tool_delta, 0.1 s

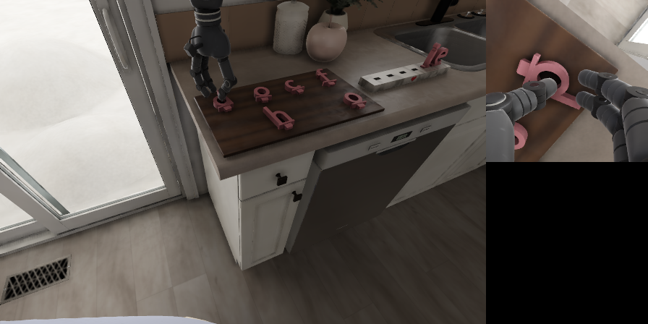R -81 357 613, 0 100 0, -80 0 60, 25, tips 0 -24 177, 15 23 178, -15 23 178. Base. Head 22 47. Camera 402, 0 73 68, 100 0 0

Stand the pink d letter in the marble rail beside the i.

R501497504500500500491t500505500i500495500m500495500 B500500500
